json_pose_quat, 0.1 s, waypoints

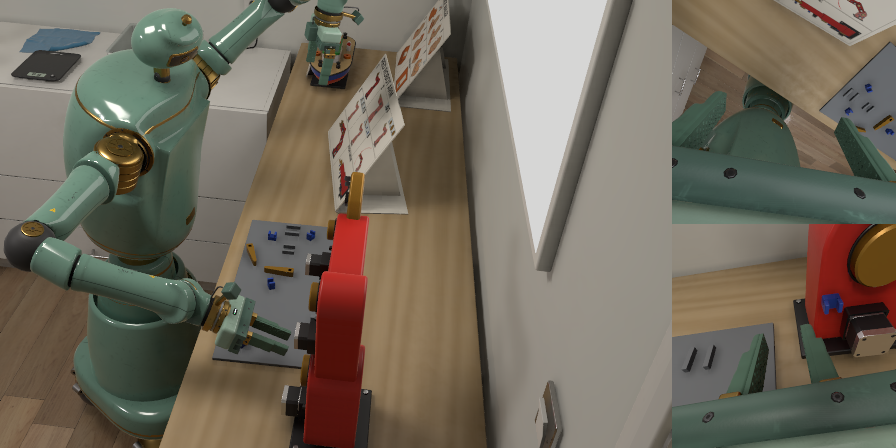R 551 -518 97, 93 11 -35, 15 -99 8, 34. L 440 176 342, -14 -2 -99, 48 -88 -5, 110. Base. Camera 807 -1513 1128, -14 80 -59, 97 21 6
{"right": {"position": [0.551, -0.518, 0.097], "rotation": [0.007, -0.818, -0.084, -0.569], "gripper": 0.034}, "left": {"position": [0.440, 0.176, 0.342], "rotation": [0.007, -0.966, -0.250, 0.071], "gripper": 0.110}, "base": [0.000, 0.000, 0.000]}

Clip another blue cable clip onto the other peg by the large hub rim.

{"right": {"position": [0.525, -0.442, 0.097], "rotation": [-0.017, -0.890, -0.138, -0.435]}, "left": {"position": [0.440, 0.177, 0.341], "rotation": [0.004, -0.967, -0.244, 0.070]}}
